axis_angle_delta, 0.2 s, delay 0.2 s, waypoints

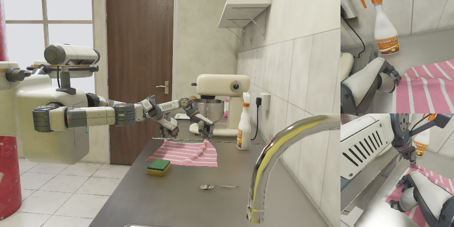R 440 274 954, -6 43 -90, 99 11 -2, 27, tips 15 18 125, 15 76 126, 6 44 74, -10 40 66, -21 39 60. L 627 252 945, 5 -48 -88, -99 -13 2, 0, tips 8 -44 121, 18 -51 123, 7 -45 63, -10 -43 56, -22 -42 51. Camera 610 -1075 1333, -12 97 -19, 99 13 2

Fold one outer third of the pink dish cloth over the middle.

right position: 1.0 0.3 -2.6; rotation: 0.43 0.03 -0.90 3.3; thumb: 0.0 0.1 0.0; index: 0.0 -0.1 0.0; middle: 0.0 0.0 -0.1; ring: 0.0 0.0 0.0; little: 0.1 0.0 -0.1
left position: 0.0 -0.1 0.0; rotation: 0.85 0.05 -0.52 0.3; thumb: 1.1 -2.2 -1.1; index: 0.4 2.3 -1.3; middle: 0.0 0.0 0.0; ring: -0.1 0.1 0.1; little: 0.0 0.0 0.0
